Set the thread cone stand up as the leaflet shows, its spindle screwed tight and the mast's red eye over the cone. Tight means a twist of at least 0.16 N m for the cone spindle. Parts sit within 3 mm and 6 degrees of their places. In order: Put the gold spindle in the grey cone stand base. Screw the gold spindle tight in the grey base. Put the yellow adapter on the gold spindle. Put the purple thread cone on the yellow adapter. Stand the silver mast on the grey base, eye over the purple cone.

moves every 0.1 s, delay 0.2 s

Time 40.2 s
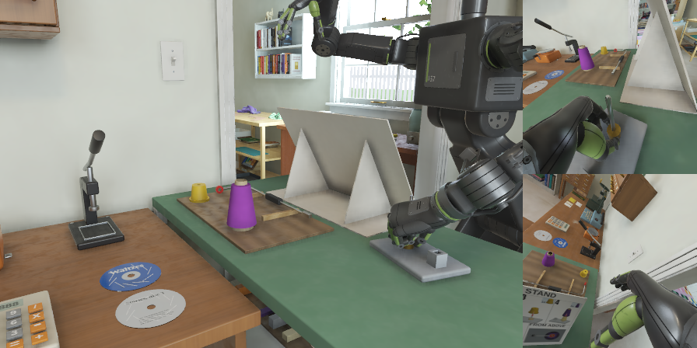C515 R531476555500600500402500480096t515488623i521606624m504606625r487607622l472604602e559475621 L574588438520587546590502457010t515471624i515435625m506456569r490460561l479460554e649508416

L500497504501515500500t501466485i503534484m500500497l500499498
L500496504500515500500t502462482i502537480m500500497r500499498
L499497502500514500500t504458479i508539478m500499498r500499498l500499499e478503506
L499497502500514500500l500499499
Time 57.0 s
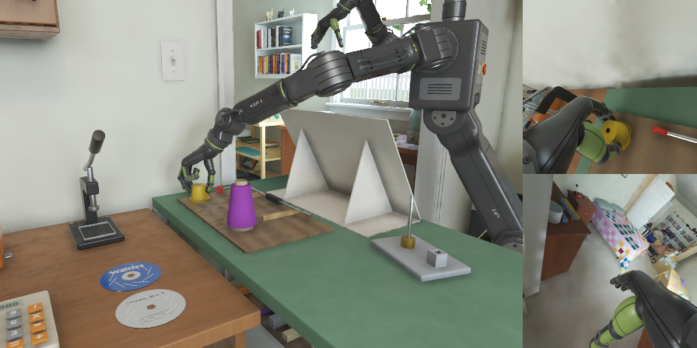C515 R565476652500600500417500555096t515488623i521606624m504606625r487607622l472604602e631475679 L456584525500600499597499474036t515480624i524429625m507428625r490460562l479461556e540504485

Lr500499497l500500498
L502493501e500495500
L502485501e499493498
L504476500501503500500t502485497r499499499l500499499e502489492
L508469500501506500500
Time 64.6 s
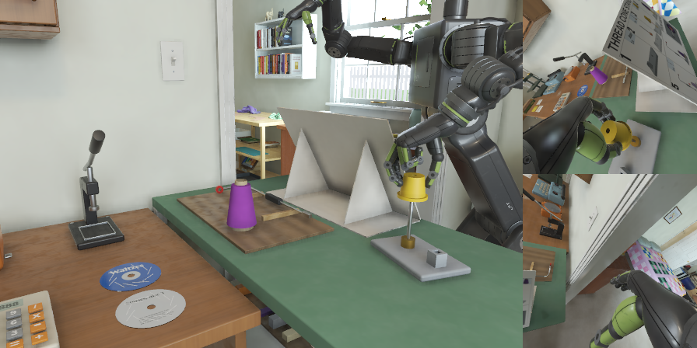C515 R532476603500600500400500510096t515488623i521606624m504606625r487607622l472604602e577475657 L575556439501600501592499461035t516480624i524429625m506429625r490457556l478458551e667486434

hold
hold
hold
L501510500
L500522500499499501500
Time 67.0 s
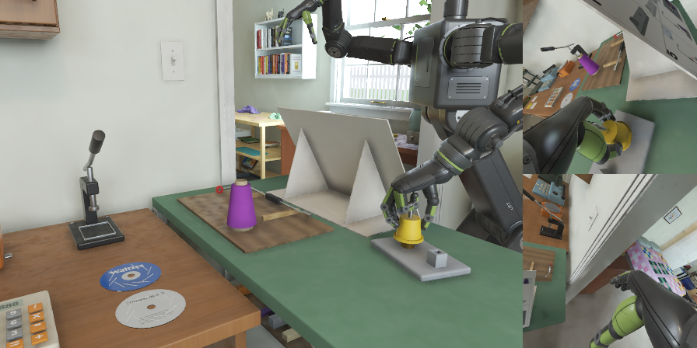C515 R532476603500600500400500510096t515488623i521606624m504606625r487607622l472604602e577475657 L575578439500600500592500461036t516480624i524429625m506429625r490457556l478458551e660490431

Lt499509500i500489500m500490500r500501504l501502502
Lt499507500i500491500l500501503
Lt499504500i500495500r500502507l501502505
hold
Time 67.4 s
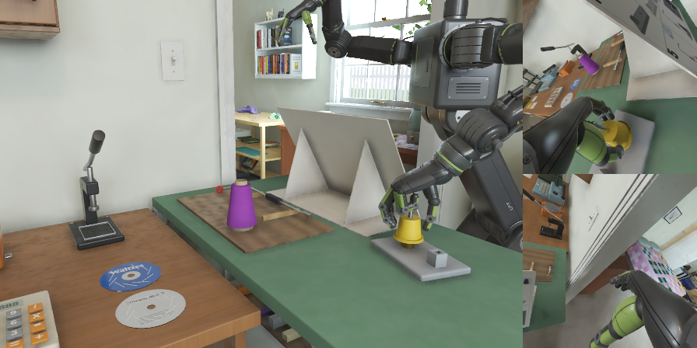C515 R532476602500600500400500510096t515488623i521606624m504606625r487607622l472604602e577475657 L575578439500600500592500461052t516487625i524420625m506420625r490458558l478459552e660490431

Lr500499503
L501498501r500500502l500500502
L501488500r500500502
L501476500t500499500r500501502l500500502
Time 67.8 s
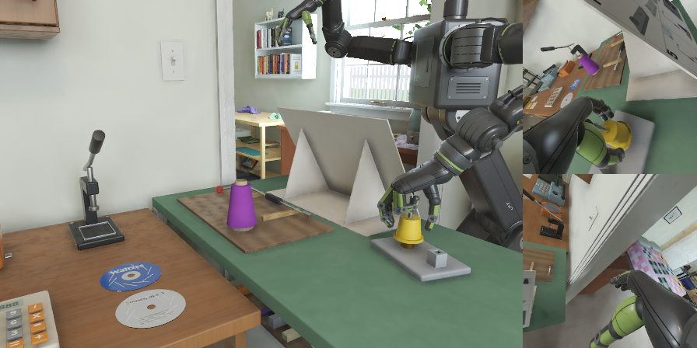C515 R532476603500600500400500510096t515488623i521606624m504606625r487607622l472604602e577475657 L575578439500600500592500461057t515489625i524418625m506417625r490459563l479461556e660490431

L498464502500501500500
L495457504
L482460508l501500501
L466468513
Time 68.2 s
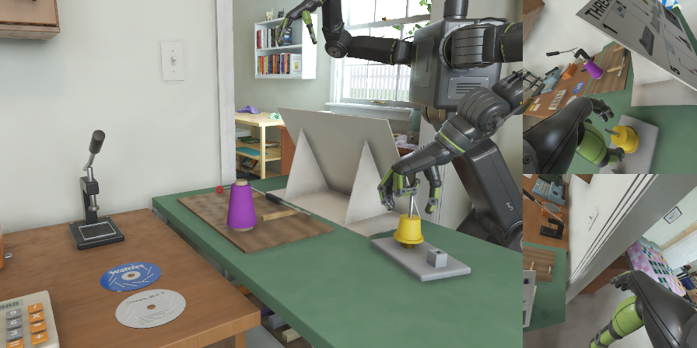C515 R532476603500600500400500510096t515488623i521606624m504606625r487607622l472604602e577475657 L574566439500600500592500461056t515489625i524418625m506417625r490460566l478461559e663488432

L455477517500501500500e463503487
L451484518t500501500i500499500
L450489518500501500500
L451492520m500499500
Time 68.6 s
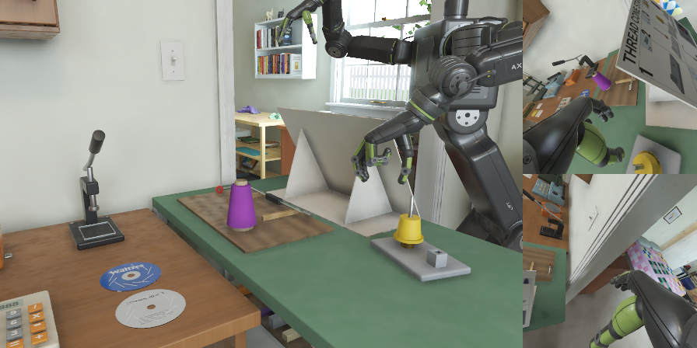C515 R532476603500600500400500510096t515488623i521606624m504606625r487607622l472604602e577475657 L561555444501600500592500460056t515489625i524418625m506417625r490460566l479461559e655486430

R502499502 L451493520i500499500
L451495519500501501500t500501500i500499500m500498500
L450497519
L450499519t500502500i500499500
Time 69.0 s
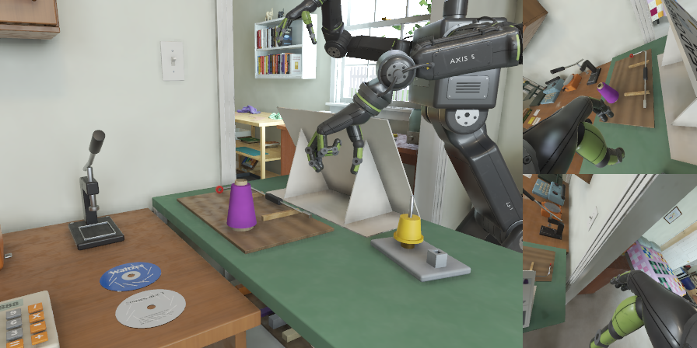C515 R531476603500600500400500510096t515488623i521606624m504606625r487607622l472604602e577475657 L536552453501600500591499459058t515490625i524417625m506417625r490460566l479461559e633487427

L450500519499500501500i500499500
L451501519499501501500i500498500m500499500
L451503519i500499500
L452505519e449505524
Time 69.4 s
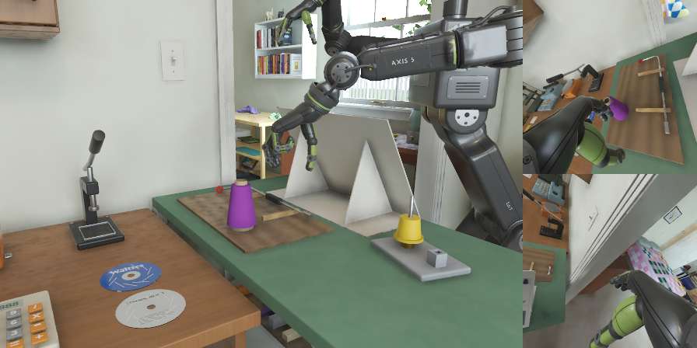C515 R531476603500600500400500510096t515488623i521606624m504606625r487607622l472604602e577475657 L517552461501600500591499458060t515491625i524416625m506415625r490460566l479461559e610489430

L457507516
L464507513499501501500
L475509509
L486509506
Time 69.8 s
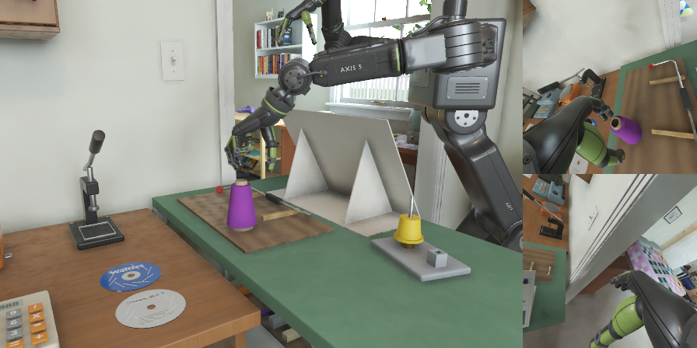C515 R531476603500600500400500510096t515488623i521606624m504606625r487607622l472604602e577475657 L496555469501600500590499457062t515491625i524415625m506415625r490460566l479461559e589492440

L495506502
L499501501
hold
hold
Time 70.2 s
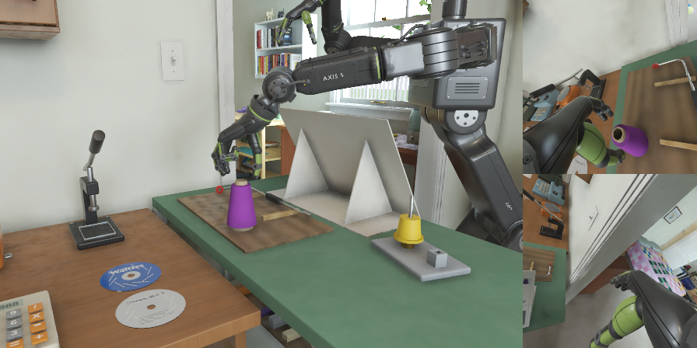C515 R531476603500600500400500510096t515488623i521606624m504606625r487607622l472604602e577475657 L488559472501600500590499456062t515491625i524415625m506415625r490460566l479461559e582495446

L503508501
L504517502499501500500
L503522502
L501521501
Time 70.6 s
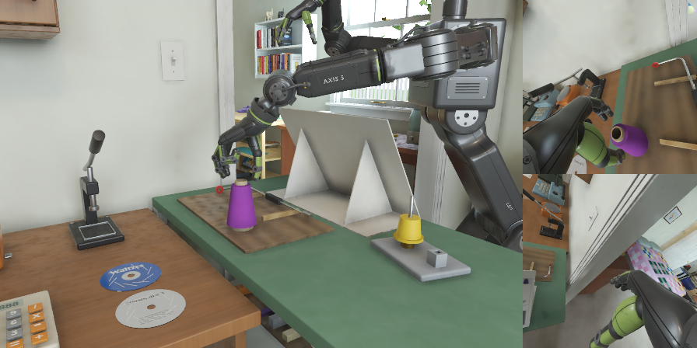C515 R532476603500600500400500510096t515488623i521606624m504606625r487607622l472604602e577475657 L488562472501600500590499456062t515491625i524415625m506415625r490460566l479461559e582495446

L502515500
L502508501
hold
L501500501
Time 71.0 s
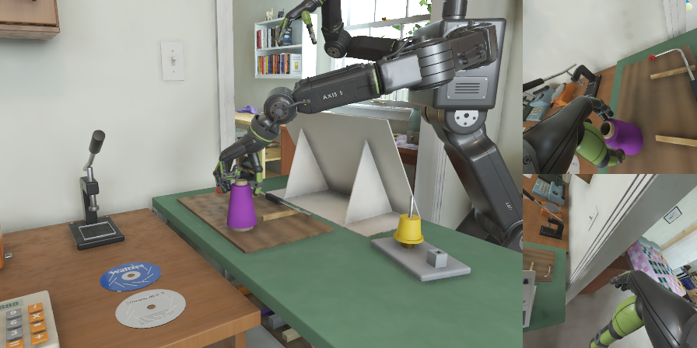C515 R531476603500600500400500510096t515488623i521606624m504606625r487607622l472604602e577475657 L488570472501600499590499456062t515491625i524415625m506415625r490460566l479461559e581499448

Lt500495500i500506500m500505500
hold
Li500505500m500505500
Lt500496500i500505500m500505500
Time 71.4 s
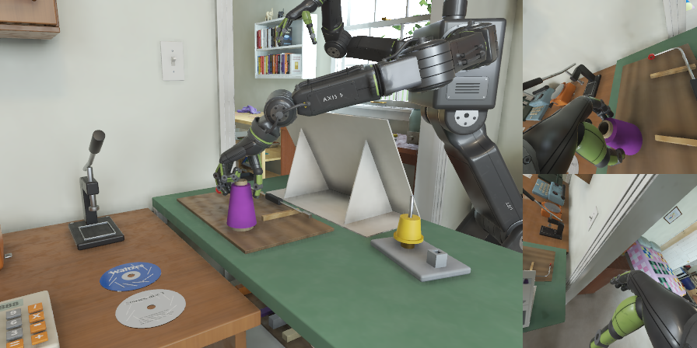C515 R532476603500600500400500510096t515488623i521606624m504606625r487607622l472604602e577475657 L488571472501600499590499456057t515489625i524418625m506417625r490460566l479461559e581500448

Lt500496500i500505500m500505500
Lt500496500i500505500m500505500
Lt500496500i499500500m500505500
Lt500498500i500501500m500501500
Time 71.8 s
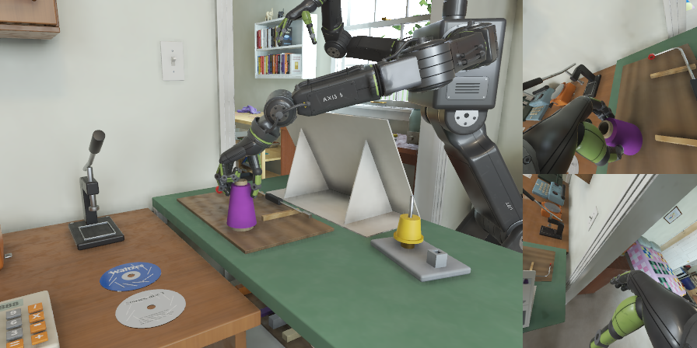C515 R531476603500600500400500510096t515488623i521606624m504606625r487607622l472604602e577475657 L488571472501600499590499456046t515485625i524424625m506424625r490460566l479461559e581500448

Lt500491499i499504500m500503499r500500499l500500499
Lt501485497i499508499m500506498r500500497l500500497
Lt501483497i499509499m500508498
Lt501482497i499510498m500509498r500500497l501500497
Li499511498m500510498r500500497
Li499510498l501499498
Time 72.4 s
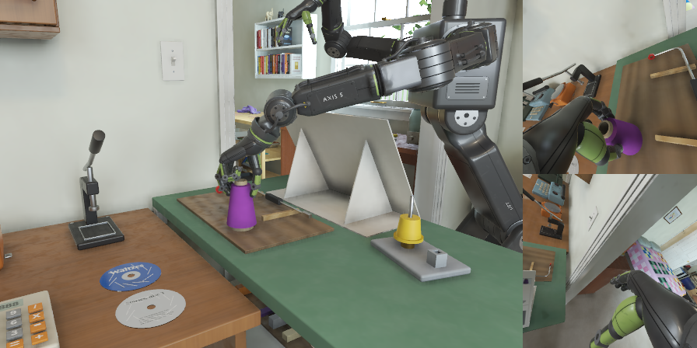C515 R532476603500600500400500510096t515488623i521606624m504606625r487607622l472604602e577475657 L488571472501600499590499456043t516482624i524425626m506425625r490460563l479461557e581500448

Lm500509498r500500497l500500498
hold
Lr500499497l500500498
L502498501
hold
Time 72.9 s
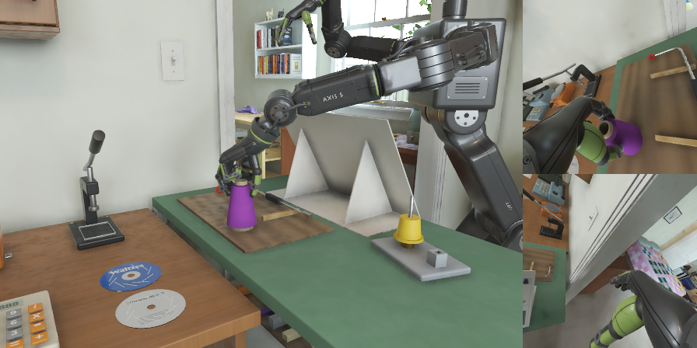C515 R531476603500600500400500510096t515488623i521606624m504606625r487607622l472604602e577475657 L488571472501600499590499456042t516483624i524425625m506425625r490460559l479460554e581500448

Lr499499498l500499499
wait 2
L503491501r500498499l500499499
L506484500e505490495
L513476497e510484489
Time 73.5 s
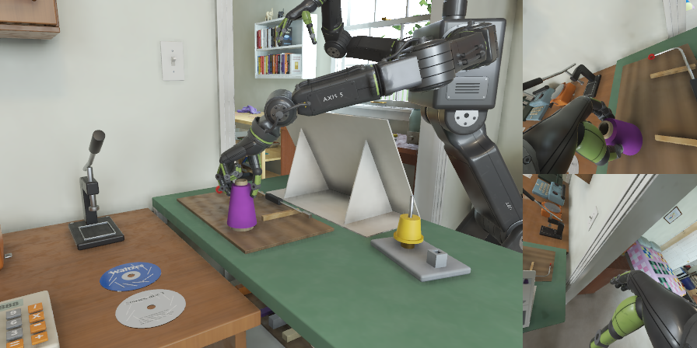C515 R531476603500600500400500510096t515488623i521606624m504606625r487607622l472604602e577475657 L488571472501600499590499456042t515483625i524425625m506425625r490458556l478459552e581500448

L521472493e520485483
L532470490500499500500
L540470487
L543472486
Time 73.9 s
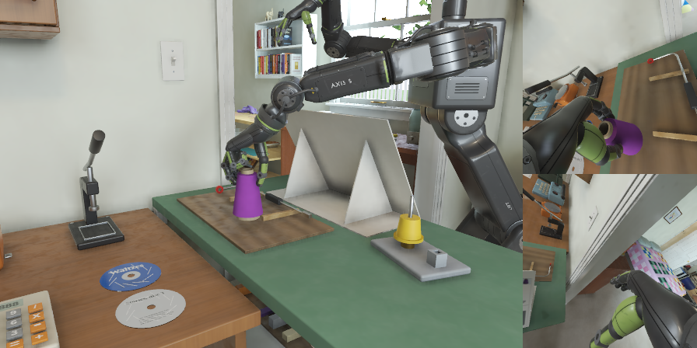C515 R531476603500600500400500510096t515488623i521606624m504606625r487607622l472604602e577475657 L493562470500600499590499456042t515483625i524425625m506425625r490457556l478458551e586494442

L545475486
L546478485
L546479484
L547481484
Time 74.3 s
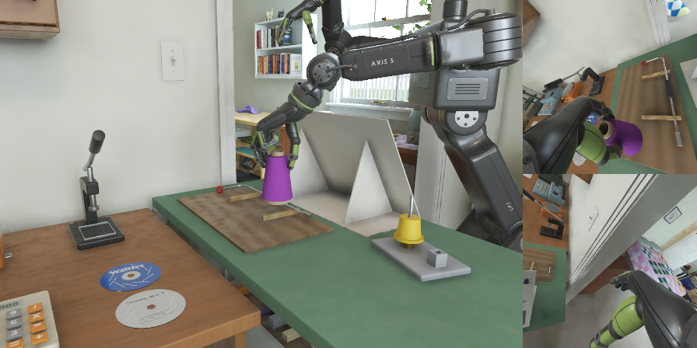C515 R532476602500600500400500510096t515488623i521606624m504606625r487607622l472604602e577475657 L511551463500600499590499457042t515483625i524426625m506425625r490457556l478458551e605490432

L548482484
L549483484
L549484484
L549486484501500499500
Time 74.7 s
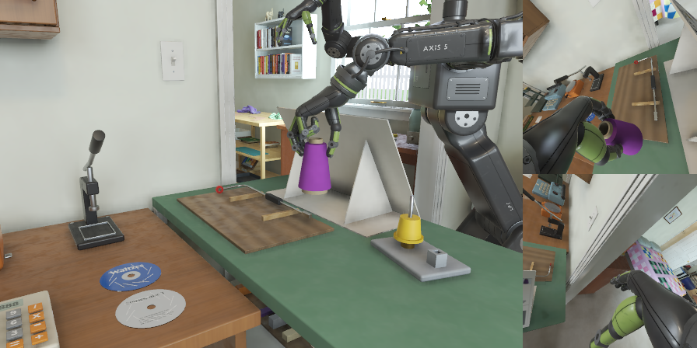C515 R532476603500600500400500510096t515488623i521606624m504606625r487607622l472604602e577475657 L531543456500600499590500457042t515483625i524426625m506425625r490457556l478458551e626488427

Re499500499 L549487483e548503507
L549489483e548504509
L549492483500500500500e546503513
L546496484e543504515
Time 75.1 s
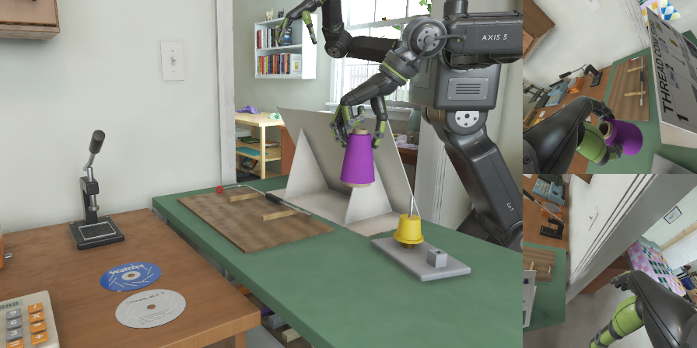C515 R532476603500600500400500510096t515488623i521606624m504606625r487607622l472604602e577475657 L552537448500600499590499457042t515483625i524426625m506425625r490457556l478458551e648488428

L540498486e536506515
L528504491
L517508495
L508505498
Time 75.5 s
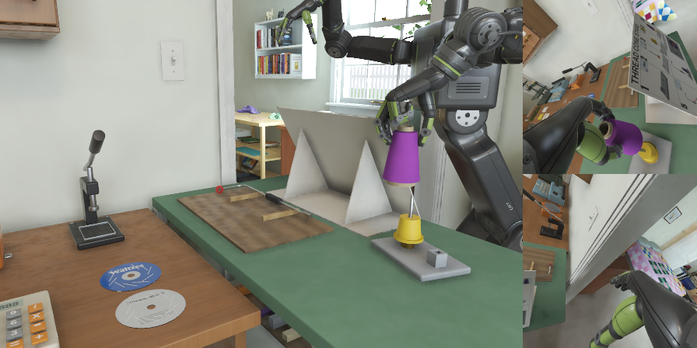C515 R532476603500600500400500510096t515488623i521606624m504606625r487607622l472604602e577475657 L571535440500600499590500457042t515483625i524426625m506425625r490457556l478458551e667490434

Lt500482497
L501498500500499500500
hold
L501499501
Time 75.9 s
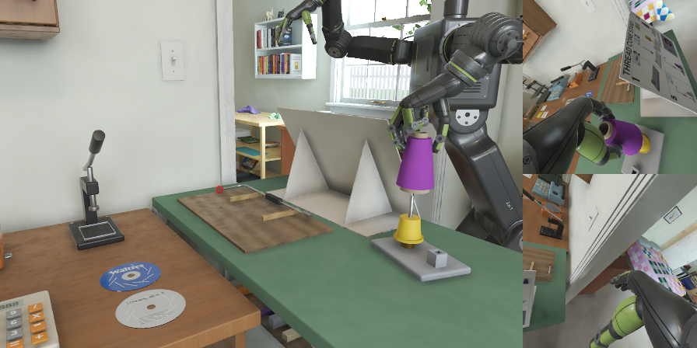C515 R532476603500600500400500510096t515488623i521606624m504606625r487607622l472604602e577475657 L575538439501600499590499457042t515483625i524426625m506425625r490457556l478458551e671490436

L499504502
L498510502499500500500
L499520501
L500529502499500500500
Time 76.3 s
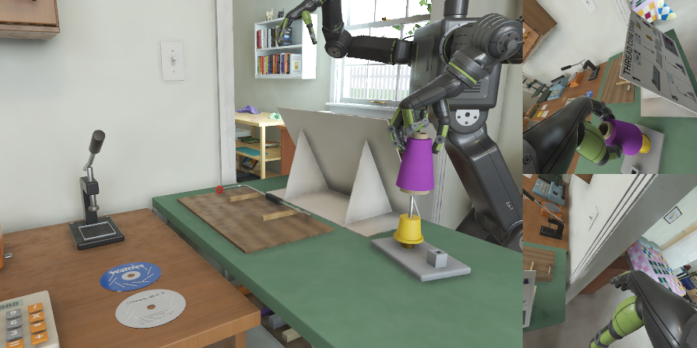C515 R532476603500600500400500510096t515488623i521606624m504606625r487607622l472604602e577475657 L575538439501600499591499458042t515483625i524426625m506425625r490457556l478458551e670490436

L501535502
L501537501
L501530501
L501520501
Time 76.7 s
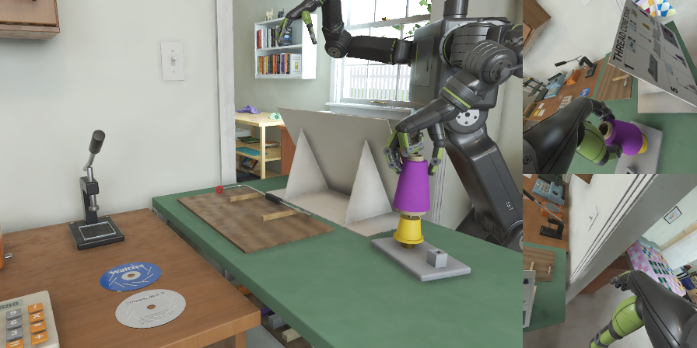C515 R532476603500600500400500510096t515488623i521606624m504606625r487607622l472604602e577475657 L575551439501600498591498458042t515483625i524426625m506425625r490457556l478458551e669491435

L501511501
L501505501e500505500
hold
L502499501
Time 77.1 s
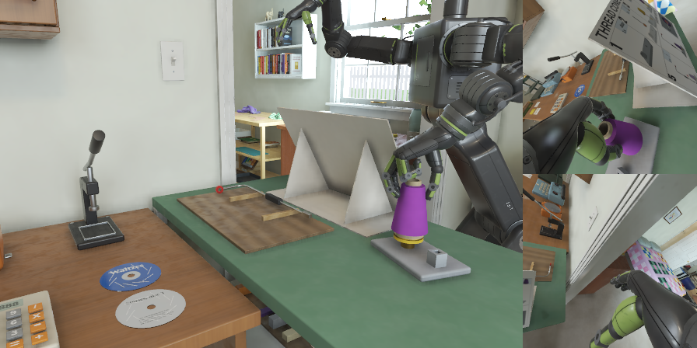C515 R531476603500600500400500510096t515488623i521606624m504606625r487607622l472604602e577475657 L575562439501600499591499458042t515483625i524426625m506425625r490457556l478458551e667492434

hold
hold
Lt501486498i500506499m500507498
Lt500495500i500502500m500502500
Lt500501500i500499500m500499500
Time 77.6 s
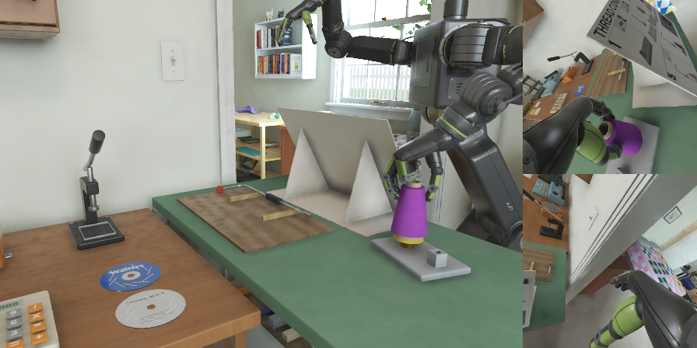C515 R532476603500600500400500510096t515488623i521606624m504606625r487607622l472604602e577475657 L575562439500600498591499458042t515483625i524426625m506425625r490457556l478458551e667493435

Lt500503500i500497500m500497500
Lt500505500i500495500m500495500
Lt500509500i499489500m500489500r500502504l500502504
Lt500507500i499492500m500492500l500501503
Lt500503500r500502507l501502506
L501497501i500499500r500500504l501500503
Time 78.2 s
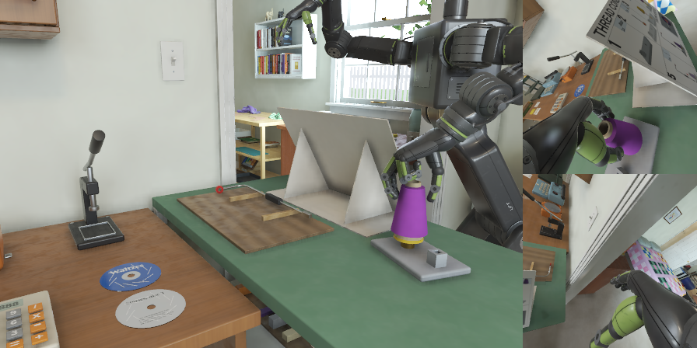C515 R532476603500600500400500510096t515488623i521606624m504606625r487607622l472604602e577475657 L575563439501600498591499458055t515489625i524419625m506419626r490457557l478459552e667493435

L501488501500499500500r500500504l500500503
L501480501500497499500l500500502
L501480500501492498500r500500502
L500484499502487497500
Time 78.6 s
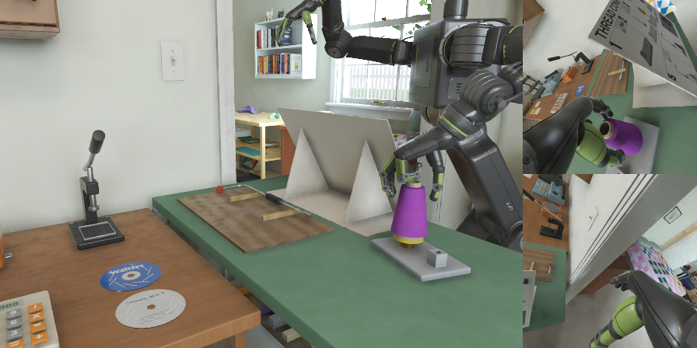C515 R532476603500600500400500510096t515488623i521606624m504606625r487607622l472604602e577475657 L575561439501600498591499458063t515492625i523414625m506414626r490459563l478460557e668492435

L499486499502484496500r500501501l500500501
L498486499502483495500r500501501e498492499
L498487498502482495500e498494499
L497488496501482495500t501501500l501501501
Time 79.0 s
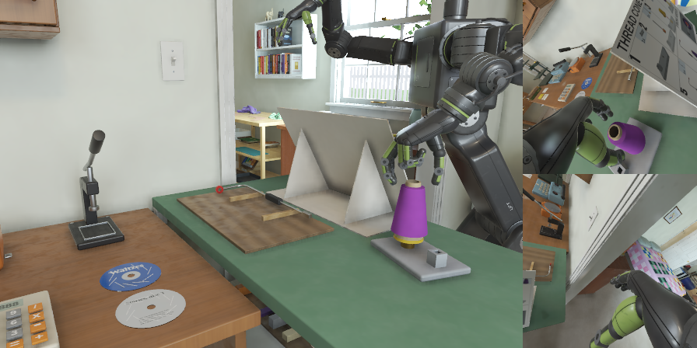C515 R532476603500600500400500510096t515488623i521606624m504606625r487607622l472604602e577475657 L575554439505600501597495475063t514492625i523414625m506414626r490459565l478460559e669488435

L497489495502483495500t501496500i500503500m500503500l501501500
L496490495502483496500t500497500i500504500m500504500l501500500
L495491495502482496500t500497500
L495492494502482495500t500498500
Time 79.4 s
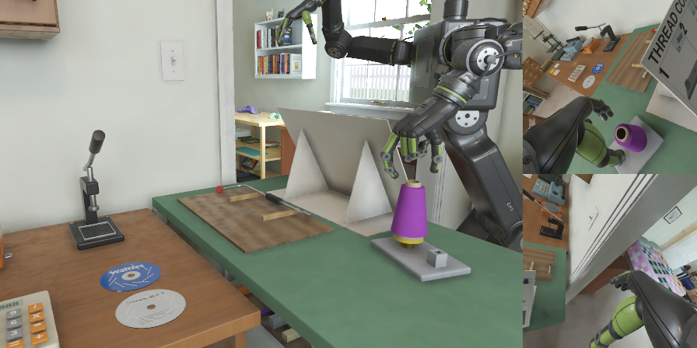C515 R532476603500600500400500510096t515488623i521606624m504606625r487607622l472604602e577475657 L573549437512599506599488501062t515492625i523415625m506415626r490460566l479461560e667485434

L494494493502482495500t500492499i500504500m500504499r500500498l500500499e489499495
L494496492501483496500t500496500i500505500m500505500r500500501l500500501e488502495
L494496492502483496500t500496500i500505500m500505500r500500501l500500501
L494497492502482495500t500497500i500502500m500502500r500500501l500500501
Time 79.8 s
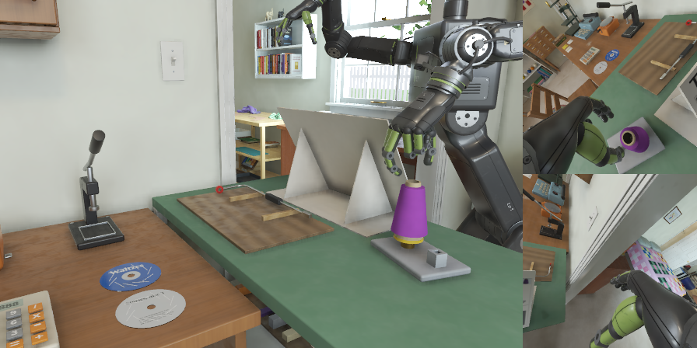C515 R532476603500600500400500510096t515488623i521606624m504606625r487607622l472604602e577476657 L571546434516598511595482524055t515488625i523418625m506418626r490460566l479461559e662483432

L494499492502482495500t500490499i500504500m500504499r500500498l500500498
L494499492502483495500t500496500i500505500m500505500r499500500l500500499
L495500492501483495500t500497500i500505500r500500501
L495501492501483496500t500497500i500505500m500504500r500500501l500500501
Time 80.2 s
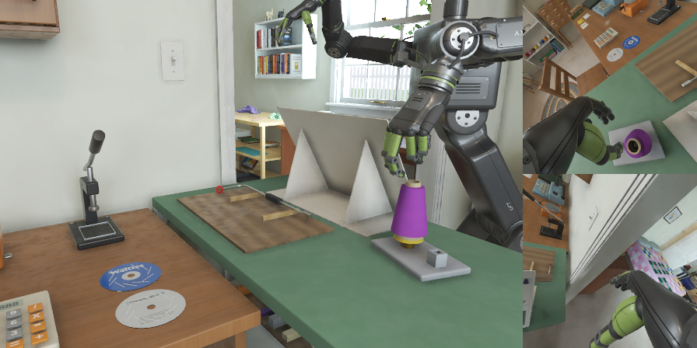C515 R531476603500600500400500510096t515488623i521606624m504606625r487607622l472604602e577475657 L567545430518596520582474550042t515481624i523424625m506424625r490460566l479461559e656483430

L495501493502483496500t499500500i500501500m501500500
L495501492502482495500t500495499i500503499m500503499r500500499l501500500
L495502493502482495500t500498500i500502500m500503500r500499500
L495502494501483496500t501495499i500503499r500500499
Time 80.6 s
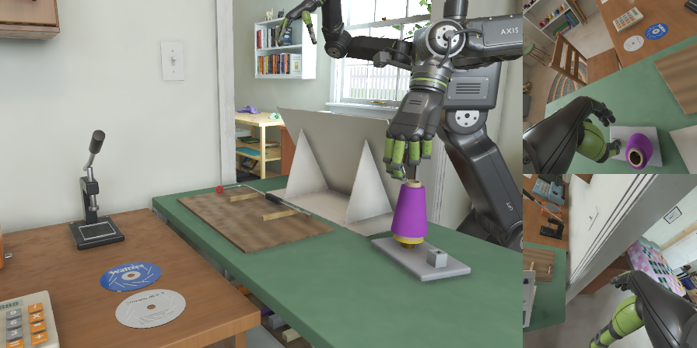C515 R532476603500600500400500510096t515488623i521606624m504606625r487607622l472604602e577475657 L565546427519594527564467569032t515476624i523430625m506429625r490460566l478461559e649483428

L497501495501484496500t501490498i500506499m500504499r500500497l500500498
L498500496502485496500t500498500i500501500m500501500r500501500l500500501
L499500498501488497500t500495499i500502500m500503499r500500499l500500499
L500500500501492498500t499506502i500497501m500498501r500500502l500500501
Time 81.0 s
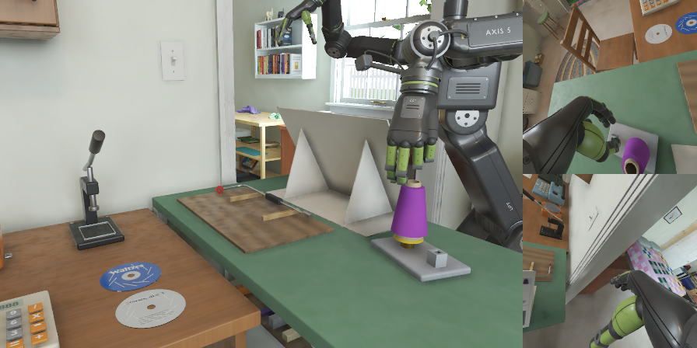C515 R531476603500600500400500510096t515488623i521606624m504606625r487607622l472604602e577475657 L562547424517592534542462582023t516471623i523434624m506432625r490460565l479461559e642484427

L501499501500496499500t499506501l500500501
Lm500498501
L501499501500500500500
hold
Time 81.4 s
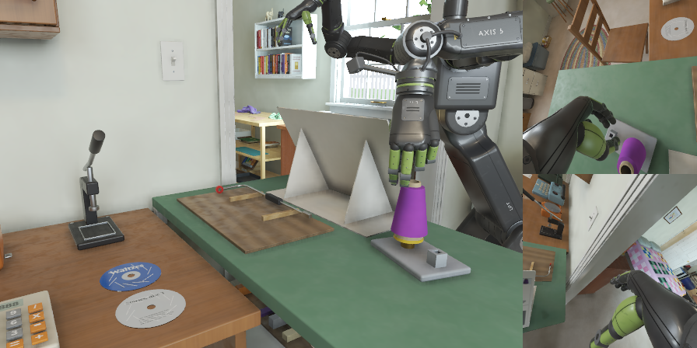C515 R532476603500600500400500510096t515488623i521606624m504606625r487607622l472604602e577475657 L561548423515591538529459586022t515471624i523434625m506433625r490460565l479461559e639484427

hold
B500500494
B499501483
L501498501 B498502470
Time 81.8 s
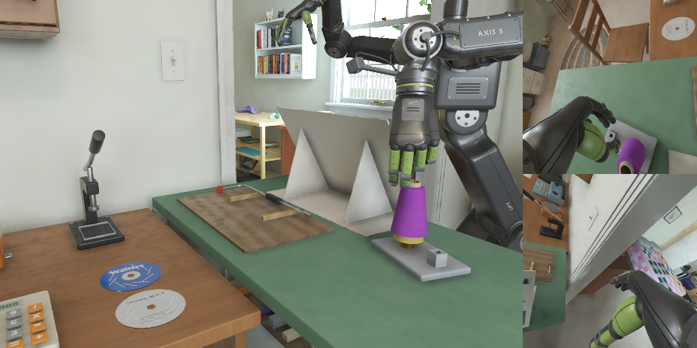C515 R532476603500600500400500510096t515488623i521606624m504606625r487607622l472604602e577475657 L561548423515591538529459587028t515475624i523432625m506431625r490460566l479461560e639484427

B498502459
B498502449
B497503440
B496503433
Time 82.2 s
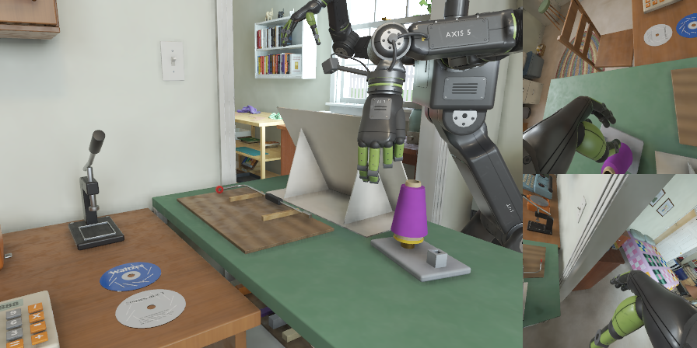C515 R537476613500600500402500520096t515488623i521606624m504606625r487607622l472604602e586475662 L549548431519591536538459583028t515475624i523432625m506431625r490460566l479461560e629484427

B496504428
B496504425
B497504423
B497504424
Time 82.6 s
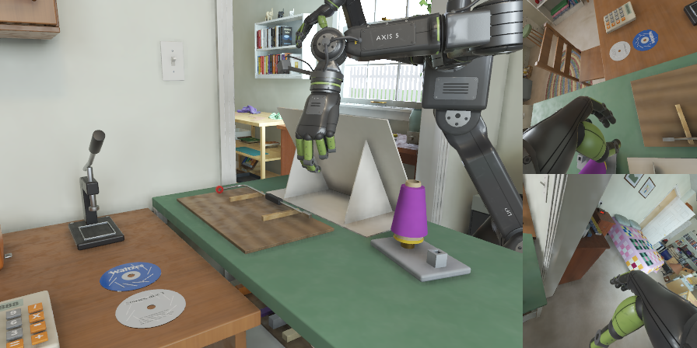C515 R552476634500600500408500540096t515488623i521606624m504606625r487607622l472604602e608475671 L526548453526591531554459574028t515475624i523432625m506431625r490460566l479461560e604484432

B496504427
B496503433
B497503440
B498503448
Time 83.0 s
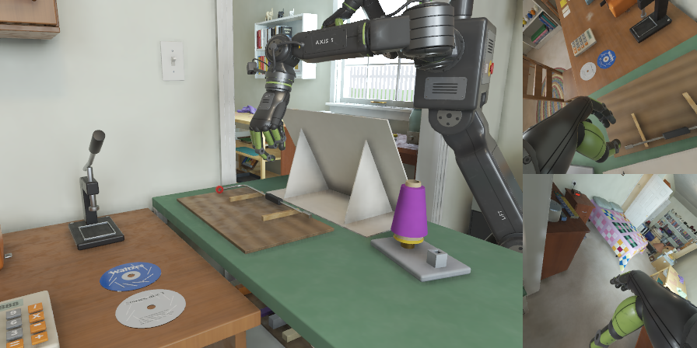C515 R570476650500600500418500557096t515488623i521606624m504606625r487607622l472604602e636475675 L508548478532591525568459561028t515475624i523432625m506431625r490460566l479461560e578484444

B498502458
B498501469
B499501481
hold
